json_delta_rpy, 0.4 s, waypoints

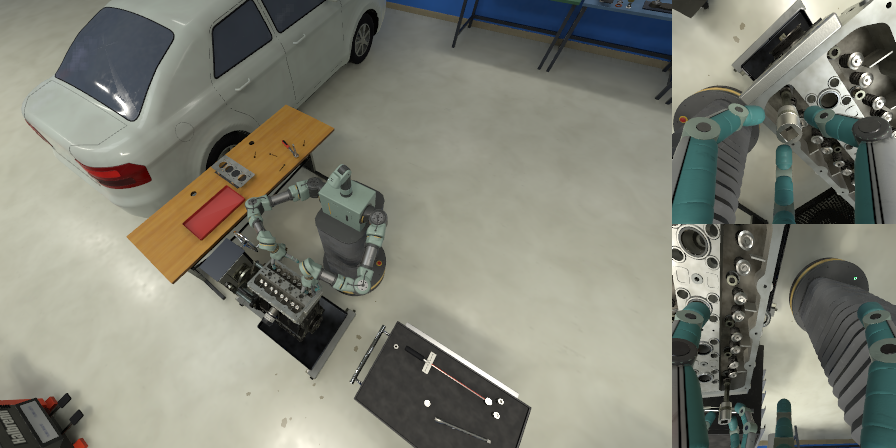R 463 -160 1024, -12 9 -99, -96 26 14, 142, tips 0 -82 147, 71 41 147, -71 41 147. L 518 64 981, 18 0 -98, 97 -18 17, 44, tips 0 31 146, 26 -15 146, -26 -15 146. Base. Camera 750 552 2515, -37 -34 -87, -56 82 -9

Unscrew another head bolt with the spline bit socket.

{"right": {"position": {"x": -0.1, "y": 0.2, "z": 0.2}, "thumb": {"thumb_x": 0.0, "thumb_y": -0.3, "thumb_z": -0.1}, "index": {"index_x": -0.8, "index_y": -0.4, "index_z": 0.1}}, "left": {"position": {"x": -0.1, "y": -0.2, "z": -0.4}, "rotation": {"roll": 0.0, "pitch": -0.1, "yaw": 0.0}, "grip": 0.25, "thumb": {"thumb_x": 0.0, "thumb_y": -4.0, "thumb_z": 0.0}, "index": {"index_x": -4.0, "index_y": 2.0, "index_z": 0.0}, "middle": {"middle_x": 4.0, "middle_y": 2.0, "middle_z": 0.0}}, "base": {"forward": -0.1, "left": 0.1, "turn_left": 0.0}}
